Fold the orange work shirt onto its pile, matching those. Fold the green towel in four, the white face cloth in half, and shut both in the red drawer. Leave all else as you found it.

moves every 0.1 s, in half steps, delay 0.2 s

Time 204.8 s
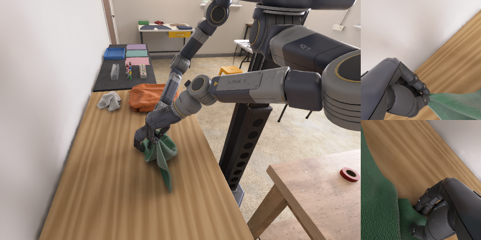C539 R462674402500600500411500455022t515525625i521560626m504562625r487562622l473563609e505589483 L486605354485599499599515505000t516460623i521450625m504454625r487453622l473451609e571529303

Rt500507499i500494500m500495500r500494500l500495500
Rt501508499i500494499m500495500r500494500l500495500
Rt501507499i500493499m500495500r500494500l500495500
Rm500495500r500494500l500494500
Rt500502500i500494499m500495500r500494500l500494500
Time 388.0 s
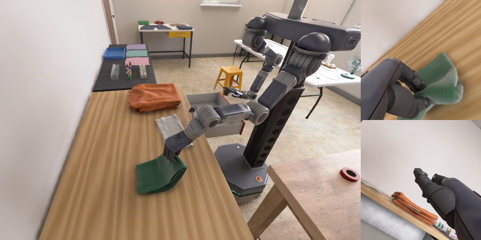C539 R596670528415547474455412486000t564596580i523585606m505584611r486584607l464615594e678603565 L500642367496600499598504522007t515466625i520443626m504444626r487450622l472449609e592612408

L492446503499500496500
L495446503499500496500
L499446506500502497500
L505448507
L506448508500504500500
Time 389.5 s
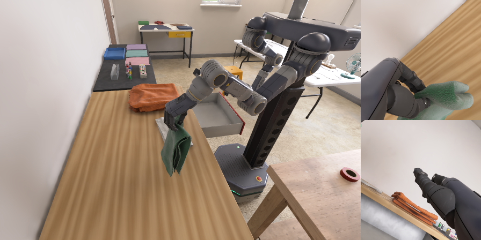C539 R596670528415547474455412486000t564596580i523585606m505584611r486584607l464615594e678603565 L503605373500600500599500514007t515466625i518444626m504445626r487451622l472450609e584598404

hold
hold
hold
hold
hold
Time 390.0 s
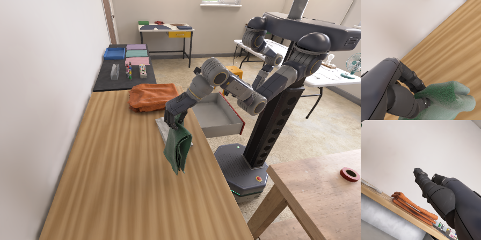C539 R596670528415547474455412486000t564596580i523585606m505584611r486584607l464615594e678603565 L503605373500600500599500514007t515466625i518444626m504445626r487451622l472450609e584598404

hold
hold
hold
hold
hold
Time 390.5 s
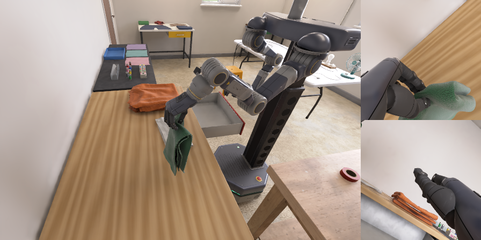C539 R596670528415547474455412486000t564596580i523585606m505584611r486584607l464615594e678603565 L503605373500600500599500514007t515466625i518444626m504445626r487451622l472450609e584598404

hold
hold
hold
hold
hold
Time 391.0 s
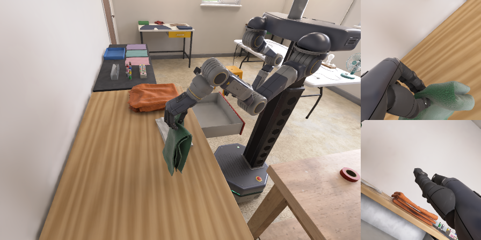C539 R596670528415547474455412486000t564596580i523585606m505584611r486584607l464615594e678603565 L503605373500600500599500514007t515466625i518444626m504445626r487451622l472450609e584598404

hold
hold
hold
hold
hold
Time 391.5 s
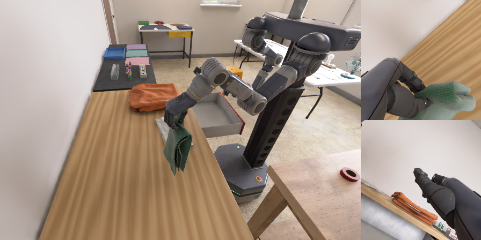C539 R596670528415547474455412486000t564596580i523585606m505584611r486584607l464615594e678603565 L503605373500600500599500514007t515466625i518444626m504445626r487451622l472450609e584598404

hold
hold
hold
hold
L509492509500506500500
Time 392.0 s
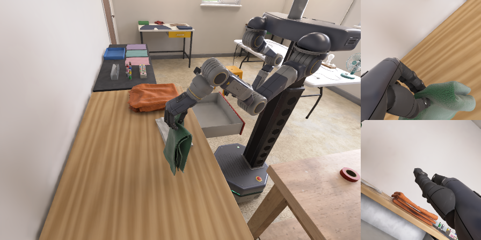C539 R596670528415547474455412486000t564596580i523585606m505584611r486584607l464615594e678603565 L503605373500600500599500514007t515466625i518444626m504445626r487451622l472450609e584598404

L518486519500512500500
L529480534500520500500
L536476548500526500500
L542478556500526500500m500509496
L544482559499526498500t503468487
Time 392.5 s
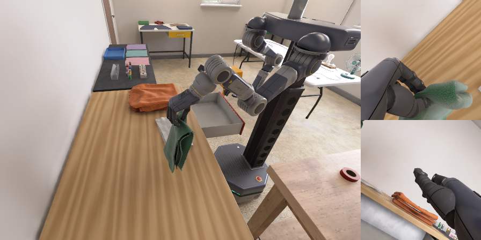C539 R596670528415547474455412486000t564596580i523585606m505584611r486584607l464615594e678603565 L507602378500600500600500503007t515466625i518443626m504445626r487452622l472450609e585600404

L543488561499524498500
L542492563502524499500t503468486
L544496562502524499500t503468486m501510496l500501500
L545498561502526499500
L545498561502526499500i502519493
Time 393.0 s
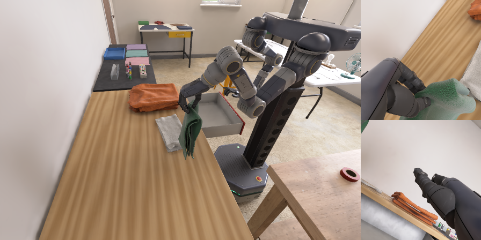C539 R596670528415547474455412486000t564596580i523585606m505584611r486584607l464615594e678603565 L517599392500600500598500481006t516465625i518443626m503445626r487452622l472450609e586605408

L545498561502524499500i502520492r500501499
L543500561500522500500m502510495e516520501
L543500561500520500500t500467485e527518476
L543502561500520497500i493517493e532514465
L541502562502520499500e527510469
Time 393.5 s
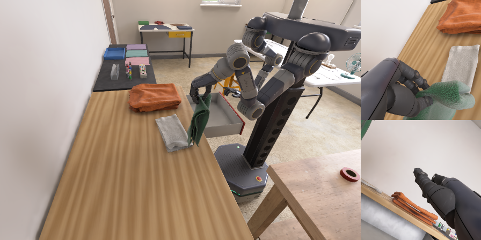C539 R596670528415547474455412487000t564596580i523585606m505584611r486584607l464615594e678603565 L530599410499600499591500458005t521466625i527445626m504446626r487453621l472450609e591612409

L539502563502520499500e521508481
L538500564502520499500t500468486i498520492e515506490
L533500567502520499500e508506497
L531502569500520500500e505504497
L528502571500520500500e505498489
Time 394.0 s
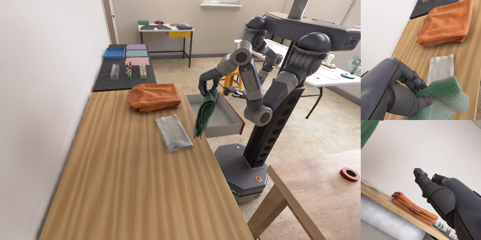C539 R596670528415547474455412486000t564596580i523585606m505584611r486584607l464615594e678603565 L540600427500600500581500442005t521465625i525443627m504446626r487453621l472450609e596615405

L525502570502518499500i493518492e505494482
L524504569503516500500e502490482
L522506570501516502500e498488484
L521506571500516500500e494482485
L518506571502516499500e491476484
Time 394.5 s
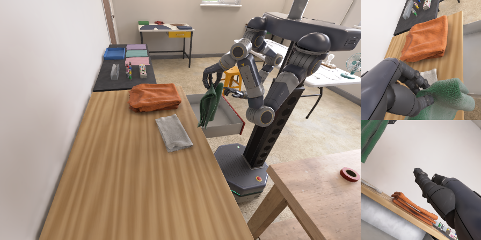C539 R596670528415547474455412487000t564596580i523585606m505584611r486584607l464615594e678603565 L547601447500600500570500429005t522465625i527444627m505446626r487453621l472450609e597613401

L516508572502516499500e487474485
L516508567501514502500e483480497
L512504541501510502500
L505500514
hold
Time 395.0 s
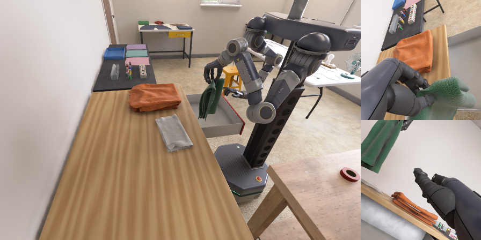C539 R596670528415547474455412487000t564596580i523585606m505584611r486584607l464615594e678603565 L551603464500600499561500420005t522465625i527444627m505447626r487453621l472450609e594608398

hold
hold
hold
L506502530500506500500
L511508561500512500500
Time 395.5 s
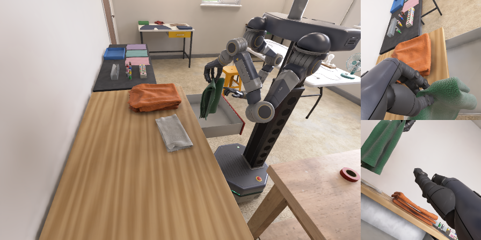C539 R596670528415547474455412487000t564596580i523585606m505584611r486584607l464615594e678603565 L551603466500600500559500419005t523465625i527444627m505447626r487453621l472450609e594608399

L510510574500516500500
L509510575500518500500
L506512574500518500500
L502512572501516502500
L498512570501512502500
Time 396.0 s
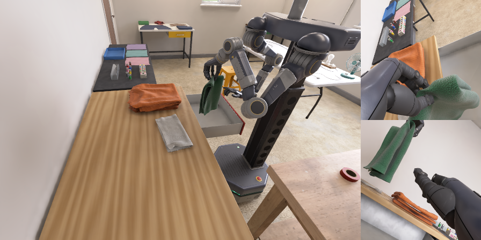C539 R596670528415547474455412487000t564596580i523585606m505584611r486584607l464615594e678603565 L553606482500600500549500413004t523465625i527444627m505447626r487453621l472450609e587607408

L498514570500510500500
L498516570500510500500e479488537
L495518569501508502500
L495518569501508502500
L495518569501508502500
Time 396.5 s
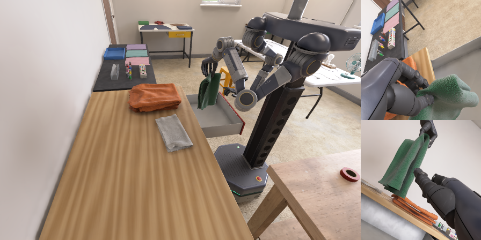C539 R596670528415547474455412487000t564596580i523585606m505584611r486584607l464615594e678603565 L552610502500600499539499408004t523465625i527444627m505447626r487453621l472450609e581604420

L494520568501508502500
L494524568500508500500
L494524568500508500500
L493524566503510500500
L492526565503510500500
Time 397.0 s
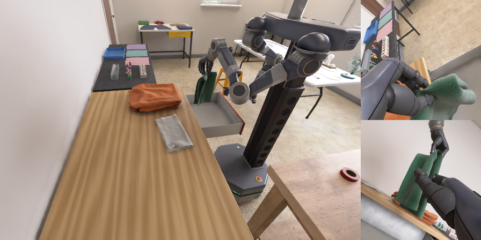C539 R596670528415547474455412487000t564596580i523585606m505584611r486584607l464615594e678603565 L550617521500600499532499405004t524465625i527444627m505447626r487453621l472450609e578602433

L490528563501510502500
L489530561501508502500e496486547
L488534560e498486546
L488536560501502502500
L490538556501504502500
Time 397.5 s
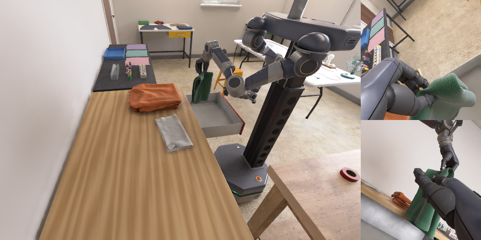C539 R596670529415547474455412487000t564596580i523585606m505584611r486584607l464615594e678603565 L547624537500600499525499403004t524465625i527444627m505447626r487453621l472450609e577599444

L492534545
L494528533
L497520520501502502500
L500514510
hold
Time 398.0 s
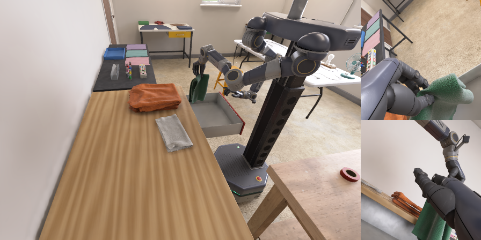C539 R596671529415547474455412487000t564596580i523585606m505584611r486584607l464615594e678603565 L544634551500600500523500403004t524465625i527444627m505447626r487453621l472450609e578597456

L502502499
hold
hold
hold
hold
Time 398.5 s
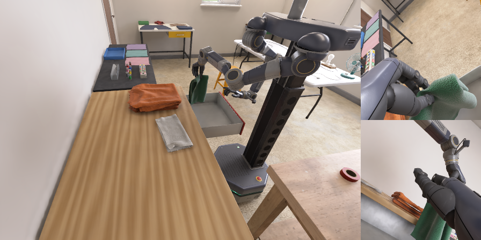C539 R596670528415547474455412487000t564596580i523585606m505584611r486584607l464615594e678603565 L543636553500600500522500403004t524465625i527444627m505447626r487453621l472451609e579598457

L503496498
hold
hold
hold
hold
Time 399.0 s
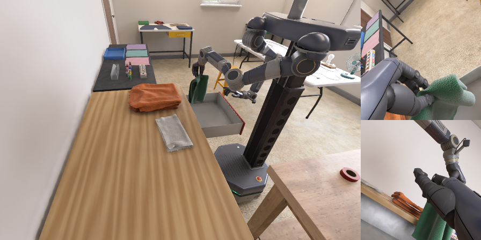C539 R596670529415547474455412487000t564596580i523585606m505584611r486584607l464615594e678603565 L543636553500600500522500403004t524465625i527444627m505447626r487453621l472451609e579598457

hold
L503498498
hold
hold
hold
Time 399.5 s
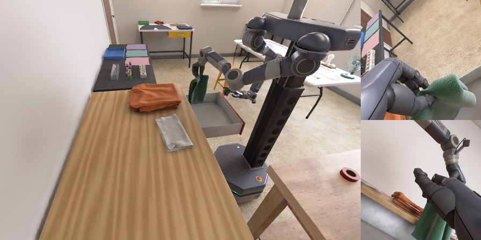C539 R596671529415547474455412487000t564596580i523585606m505584611r486584607l464615594e678603565 L543636553500600500522500403004t524465625i527444627m505447626r487453621l472451609e579598457

hold
hold
hold
hold
hold
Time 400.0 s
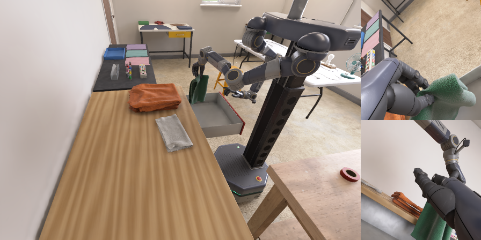C539 R596671529415547474455412487000t564596580i523585606m505584611r486584607l464615594e678603565 L543636552500600500522500403004t524465625i527444627m505447626r487453621l472451609e579598457

hold
hold
hold
hold
hold
hold
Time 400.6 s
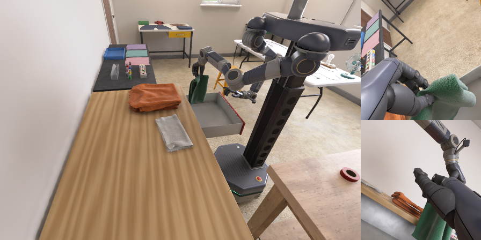C539 R596670529415547474455412487000t564596580i523585606m505584611r486584607l464615594e678603565 L543636552500600500522500403004t524465625i527444627m505447626r487453621l472451609e579598457

hold
hold
hold
hold
hold
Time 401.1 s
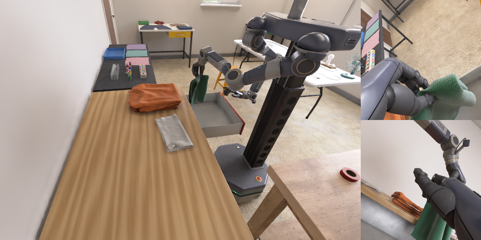C539 R596671529415547474455412487000t564596580i523585606m505584611r486584607l464615594e678603565 L543636552500600500522500403004t524465625i527444627m505447626r487453621l472450609e579598457

hold
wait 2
L501508502
L501520504
L502534506
L502546506
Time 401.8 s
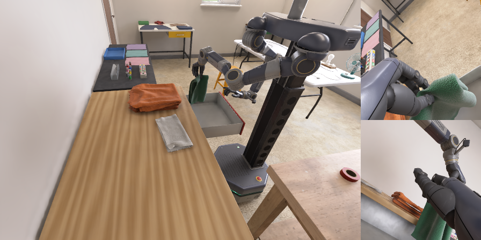C539 R596670528415547474455412487000t564596580i523585606m505584611r486584607l464615594e678603565 L543638553500600500522500403004t524465625i527444627m505447626r487453621l472450609e580598458

L502552499
L502550489
L502546479
L503542469
L504536461
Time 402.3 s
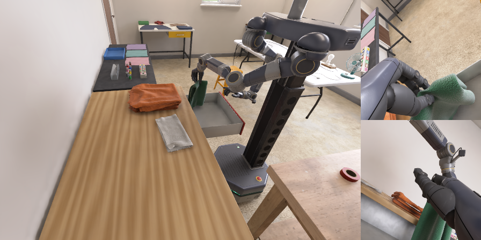C539 R596671529415547474455412487000t564596580i523585606m505584611r486584607l464615594e678603565 L543651553500600500522500403004t524465625i527444627m505447626r487453621l472450609e583604457

L506532457e504524461
L506530457
L506532457
L509532457
L512532458
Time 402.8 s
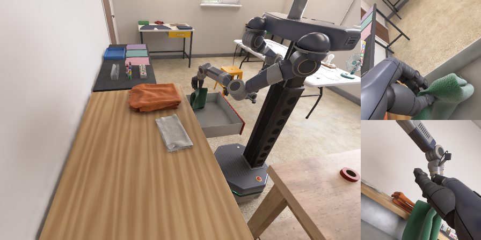C539 R596670528415547474455412487000t564596580i523585606m505584611r486584607l464615594e678603565 L544661542500600500523500403004t524465625i527444627m505447626r487453621l472450609e585611447

L512532458
L509532457
L509532457
L511532456
L512532458
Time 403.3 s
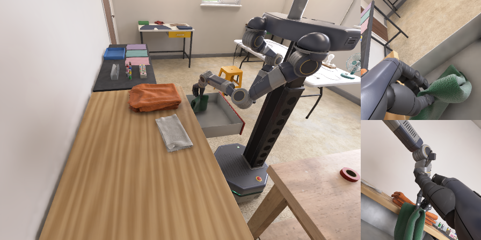C539 R596670529415547474455412487000t564596580i523585606m505584611r486584607l464615594e678603565 L546670531500600500523500403004t524465625i527444627m505447626r487453621l472450609e591619438

L512532458
L512532458
L512532458
L511532460
L512532458e524512476
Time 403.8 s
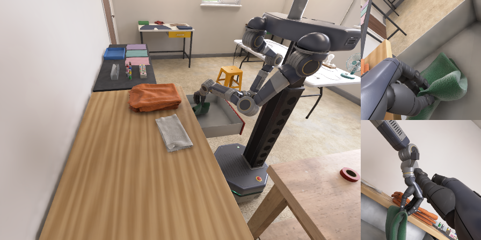C539 R596670528415547474455412487000t564596580i523585606m505584611r486584607l464615594e678603565 L548679519500600500522500403004t524465625i527444627m505447626r487453621l472450609e598625430

L512532458e524512476
L512532458
L512532458
L512530458
L513530456
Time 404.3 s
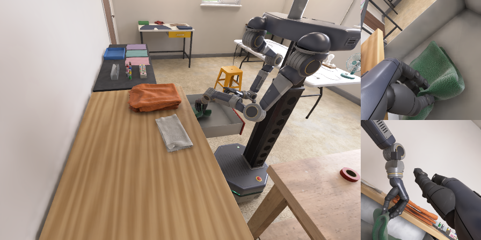C539 R596670528415547474455412487000t564596580i523585606m505584611r486584607l464615594e678603565 L551688508500600500522500403004t524465625i527444627m505447626r487453621l472451609e606629424

L513530456
L512530455
L512528458
L511522463
L508518470
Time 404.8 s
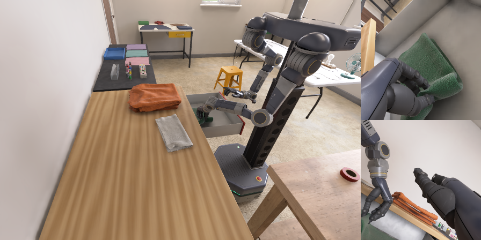C539 R596670528415547474455412487000t564596580i523585606m505584611r486584607l464615594e678603565 L554697496500600500522500403004t524465625i527444627m505447626r487453621l472451609e616633420

L505512479
L504508488
L503504493
hold
hold
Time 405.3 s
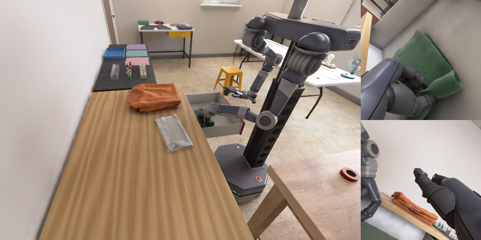C539 R596670528415547474455412487000t564596580i523585606m505584611r486584607l464615594e678603565 L556701490500600500522500403004t524465625i527444627m505447626r487453621l472451609e619634420

hold
hold
hold
L500500500
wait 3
L500502497497500500500t495471488i493516494m500506497r500498501l500499501
L502504496494500499500t493487495i495506497m499497499r500491501l498492502
L504502495493500497500t492505499i498491499m500487500r500479502l499483501
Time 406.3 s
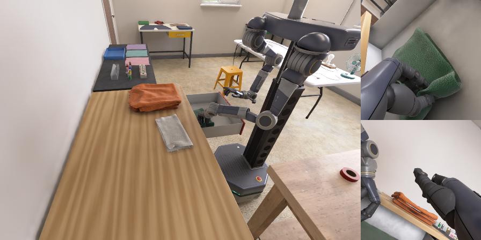C539 R596670528415547474455412487000t564596580i523585606m505584611r486584607l464615594e678603565 L555701490500600500522500403004t524465625i526444627m505447626r487453621l472450609e619634420

L503500493493500497500t494512500i499487499m500484500r500480500l501481500
L501498494494502499500t495513499i498488498m500485499l501486499
L502496496t497511499i498492498m500492500r500494499l501493499
L502494496497500500500t499504499i500498499m500498500l501496499
L504494495t500500501i500501500
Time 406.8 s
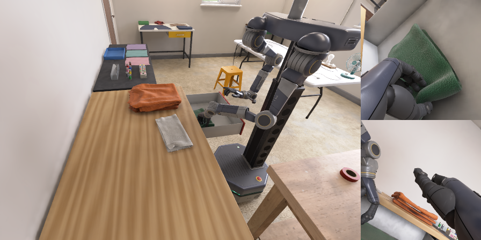C539 R596670528415547474455412487000t564596580i523585606m505584611r486584607l464615594e678603565 L556701488501600494522494403034t515477624i521429625m504428625r487430622l472429610e618633419

L502494496t501498501i500502501
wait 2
L500500500
L500498500
L502486499
L502470499503500500500
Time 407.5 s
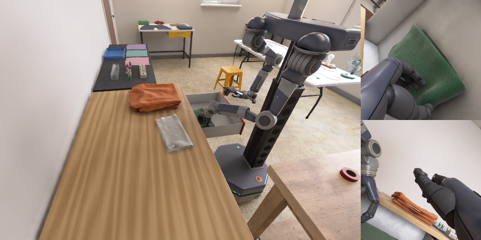C539 R596670528415547474455412487000t564596580i523585606m505584611r486584607l464615594e678603565 L556700487502600493522493403032t515477625i521430625m504429625r487429622l473427609e618633419

L504452499504500502500e506500488
L504438499504500502500
L503432498506498501500
L504432499
L506432498503498500500
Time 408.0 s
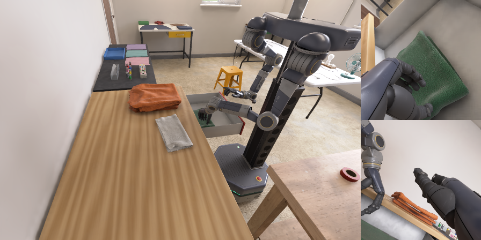C539 R596670528415547474455412487000t564596580i523585606m505584611r486584607l464615594e678603565 L556691487500600496522496403032t515477625i521430625m504429625r487429622l473427609e620634417

L505430497503496500500
L504430495503496500500
L503432490503498500500
L500434483502498499500
L497438475500496500500
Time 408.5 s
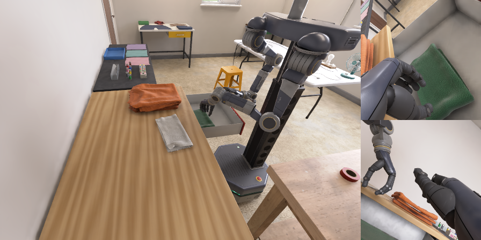C539 R596670528415547474455412487000t564596580i523585606m505584611r486584607l464615594e678603565 L557670487500600499525500403032t515477625i521430625m504429625r487429622l473427609e621633415

L491442467500496500500e484486477
L490448461
L491458462500498500500
L493468469500498500500
L494478477
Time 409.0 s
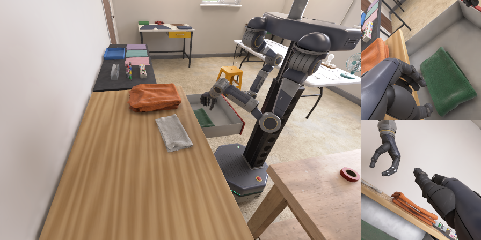C539 R596670528415547474455412487000t564596580i523585606m505584611r486584607l464615594e678603565 L555654478500600500528500404032t515477625i521430625m504429625r487429622l473427609e617630410

L495486486
hold
L500498497
hold
hold
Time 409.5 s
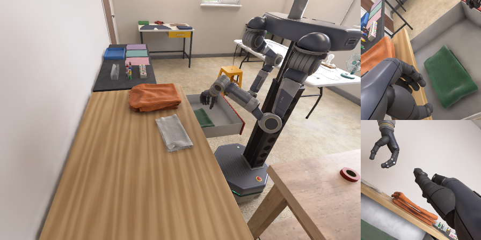C539 R596670528415547474455412487000t564596580i523585606m505584611r486584607l464615594e678603565 L554650474500600500529500404032t515477625i521430625m504429625r487429622l473427609e616629408

R487492499503502493500
R470484496505502487500
R455476495505504479500
R442470494506504474500
R437468493508504470500
R435466492508506470500
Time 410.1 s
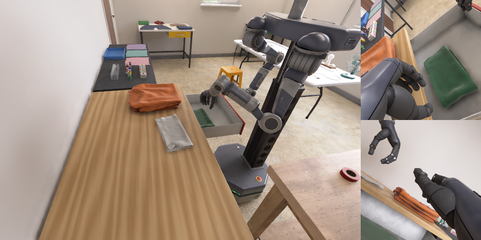C539 R589667528421557478445418485000t564596580i523585606m505584611r486584607l464615594e681597566 L554650474500600500529500404032t515477625i521430625m504429625r487429622l473427609e616629408

R435466492508506470500
R437468493508504473500
R449472494507504478500
R465480495506502484500
R483490500503502490500
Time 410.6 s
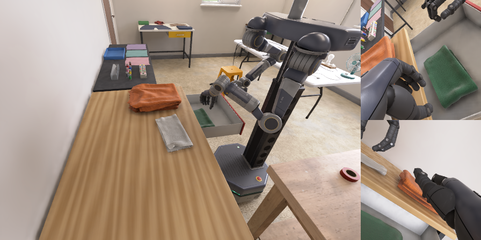C539 R573660526438577485425436482000t564596580i523585606m505584611r486584607l464615594e684595563 L554650474500600500529500404032t515477625i521430625m504429625r487429622l473427609e616629408

R496496501
hold
hold
Ri500500501
Rt508491505i500502506m500501501r500500501
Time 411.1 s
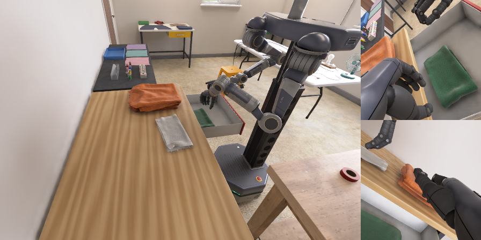C539 R568658526444582488420443482000t564596580i523585606m505584611r486584607l464615594e684597559 L554650474500600500529500404032t515477625i521430625m504429625r487429622l473427609e616629408

Rt512463524i499511515m500505506r500503504l501499501
Rt495432539i499516516m499510509r501510510l502497503
Rt457412538i499517510m499517511r501514512l505494505
Rt447429521m499516508r501518509l506492506
Rt455458505i499502501r501511504
Rt481480497i499499500m500504501l503495503
